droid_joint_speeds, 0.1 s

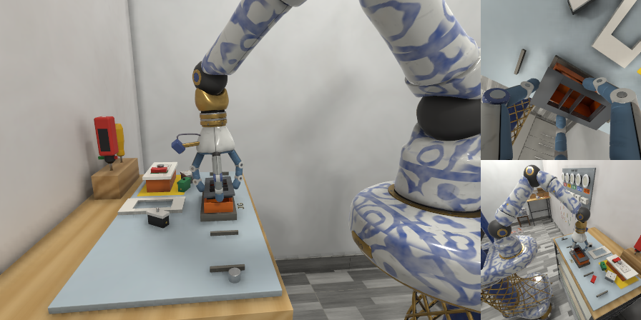R joints -18 45 -53 104 42 58 37, 476 -154 77, -6 4 -100, -2 -100 -4, 77, tips 0 -46 146, 41 23 146, -40 23 147. Torso joints 510. Base. Camera 495 409 302, -12 -96 -27, -99 12 1

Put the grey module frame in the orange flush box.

[0.03, 0.03, 0.03, -0.01, 0.02, -0.02, -0.01, 0.56, 0.000, 0.000, 0.000, 0.000, 0.000, 0.000, 0.000, 0.000, 0.000, 0.000, 0.000, 0.000, 0.00]
